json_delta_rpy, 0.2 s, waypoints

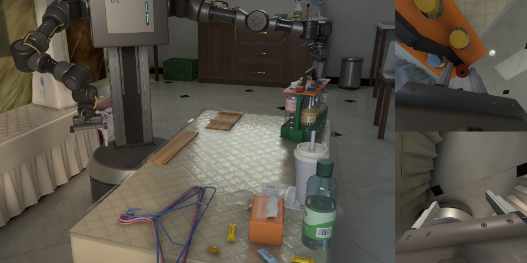R 475 -231 41, 0 0 -100, 0 -100 0, 110. L 383 842 238, 0 0 -100, -99 16 0, 39. Base. Camera 1910 -208 584, -90 27 -34, 29 96 -1

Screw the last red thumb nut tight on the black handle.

{"right": {"position": {"x": 0.0, "y": -0.1, "z": -0.1}}, "left": {"position": {"x": 0.0, "y": 0.1, "z": 0.4}, "rotation": {"roll": 0.1, "pitch": 0.1, "yaw": 0.8}}}
